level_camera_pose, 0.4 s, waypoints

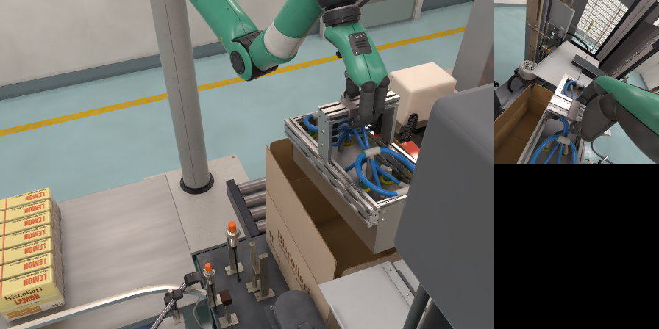R 189 529 710, -1 100 8, 28 8 -96, 14, tips 21 38 153, 30 75 153, 6 70 152. Camera 1043, -3 68 73, 100 4 0
R547632427499600508528508404014t500500500i500500500m500500500

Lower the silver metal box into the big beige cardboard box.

R559649440499599512526511404000t505535487i499479493m500492496
